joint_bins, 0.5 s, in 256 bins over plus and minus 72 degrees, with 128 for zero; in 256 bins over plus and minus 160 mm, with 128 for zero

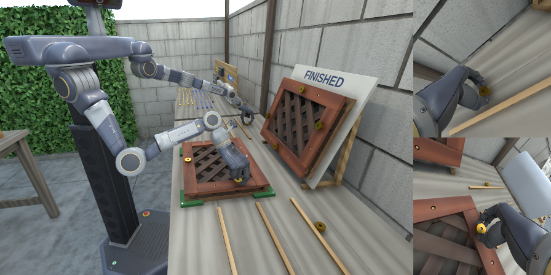R joints 9 38 -43 75 -7 -85 61, 595 -125 69, 1 1 -100, 87 -50 0, 17, tips 9 31 123, 25 61 125, 3 65 125, -9 40 58, -21 40 53. L joints 59 70 -99 35 87 -32 -3, 593 577 17, 0 0 -100, -94 -34 0, 22, tips 16 -28 124, 24 -65 126, 7 -65 125, -10 -43 56, -22 -42 51. Torso joints 632. Base. Camera 638 -739 536, -22 87 -43, 97 23 -4

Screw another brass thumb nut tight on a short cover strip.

128 128 128 128 128 128 128 59 117 100 139 132 144 133 126 147 136 128 127 129 128 128 128 128 128 128 128 128 128 128 20 128 130 129 128 128 128 127 128 128 128 128 128 128 128 128 128 128 128 128
